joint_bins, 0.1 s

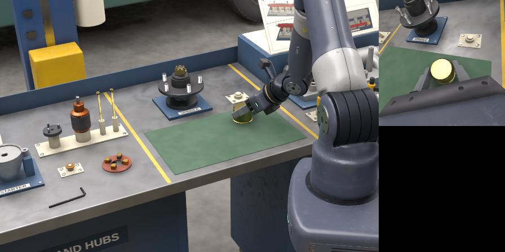R joints 71 50 113 124 39 19, 317 -396 30, 67 -37 -64, -48 -88 0, 54. Torso joints 554. Base. Camera 181 1178 910, 16 -85 -51, -99 -16 -4

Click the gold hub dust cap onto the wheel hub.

127 121 129 123 125 136 104 128 128 128 128
